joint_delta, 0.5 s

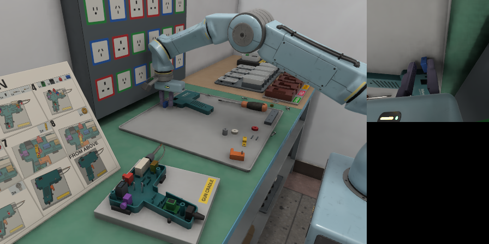R joints 2 63 -5 50 -17 78 50, 751 -49 26, 0 0 -100, 98 19 0, 24. Torso joints 411. Base. Camera 200 674 414, 48 -75 -46, -84 -55 1

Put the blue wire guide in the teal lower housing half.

R500500500501500500500485
